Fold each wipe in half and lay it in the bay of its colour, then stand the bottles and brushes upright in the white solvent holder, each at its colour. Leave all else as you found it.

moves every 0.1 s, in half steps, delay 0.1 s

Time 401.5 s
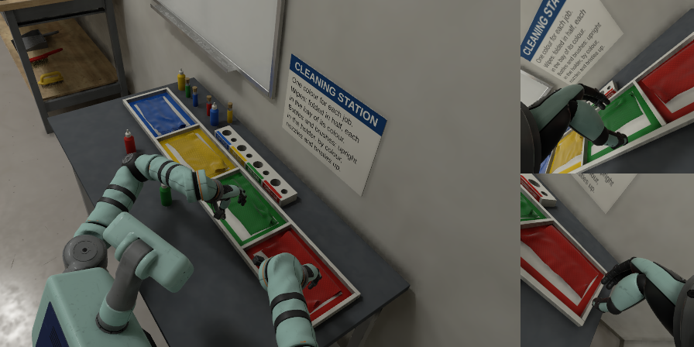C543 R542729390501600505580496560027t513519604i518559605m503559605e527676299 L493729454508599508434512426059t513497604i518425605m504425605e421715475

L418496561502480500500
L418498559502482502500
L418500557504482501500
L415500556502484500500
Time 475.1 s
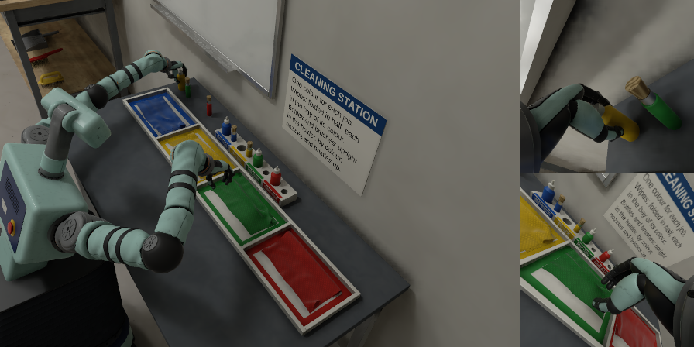C543 R484727477505600504580494559027t513519604i518559605m503559605e458694386 L424753669516596525448529420031t513484604i518441605m503441605e356728584

hold
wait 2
L495482493
L494468491
L491458485
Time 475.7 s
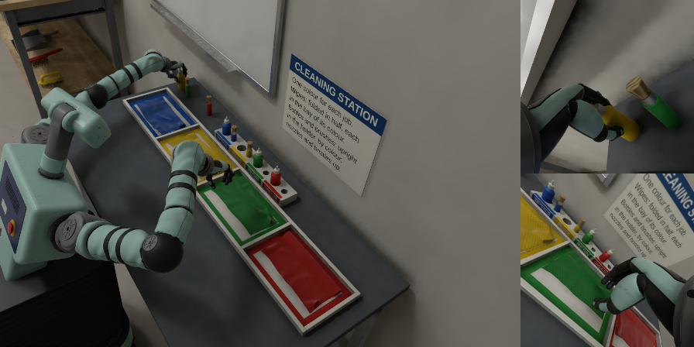C543 R484727477505600504580494559027t513519604i518559605m503559605e458694386 L424752668516596525448530420031t513484604i518441605m503440605e355728584

L487452478m500505498
L477452468500502500500t501486497i499509498
L468458453498504500500t501484496i499510497m500506498e436490515
L471468436498508500500t501483496
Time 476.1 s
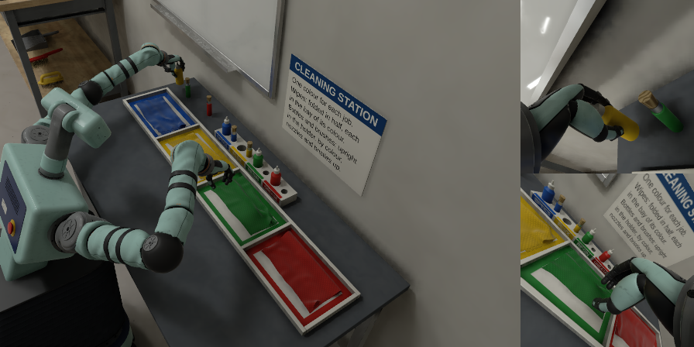C543 R484727477505600504580494559027t513519604i518559605m503559605e458694386 L421743664516595525448530420031t513484604i518441605m503441605e348726586

L482474422498510500500
L499484414496510501500
L517490411496512501500
L531492412498512500500
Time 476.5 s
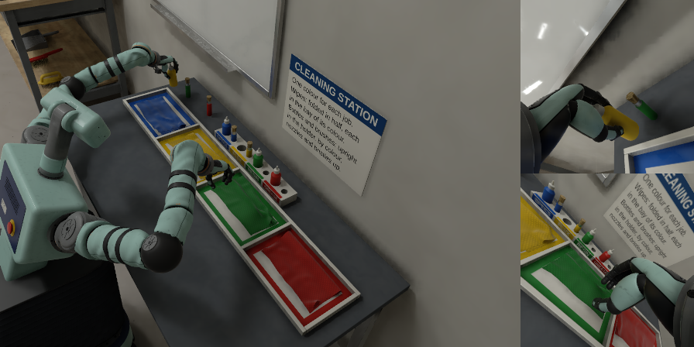C543 R483727477505600504580494559027t513519604i518559605m503559605e458694386 L418738649517596524443529423030t513484604i517441605m503441605e333724588

L540494415498514500500
L544494416498514500500
L547494417496514501500
L549494419498514500500
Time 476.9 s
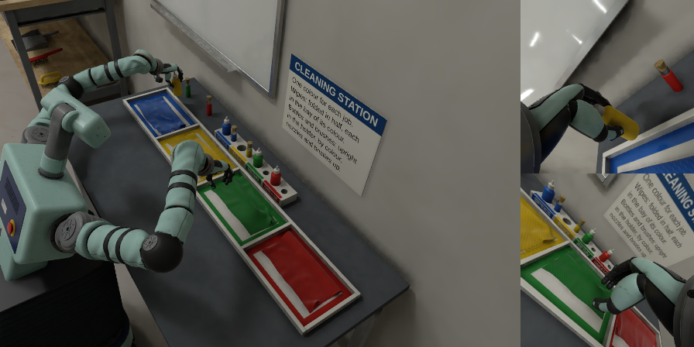C543 R484727477505600504580494559027t513519604i518559605m503559605e458694386 L426737630519596522436529429030t513484604i517441605m503441605e333724588

L549494421498514500500e540498496
L548494423498514502500
L550494423498512500500
L550496423498512500500
